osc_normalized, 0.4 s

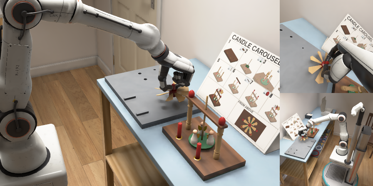R 653 72 905, 0 0 -100, 100 9 0, 2, tips 24 48 154, 26 80 157, 9 64 89, -15 60 80, -31 59 73. Base. Camera 129 -967 1609, 29 80 -53, 94 -34 0

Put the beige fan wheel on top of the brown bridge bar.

[0.007, 0.004, 0.057, 0.000, 0.000, 0.000, 1.00, 0.000, 0.000, 0.000, 0.000, 0.000, 0.000, 0.000, 0.000, 0.000, 0.000, 0.000, 0.000, 0.000, 0.000, 0.000, 0.000, 0.000, 0.000]
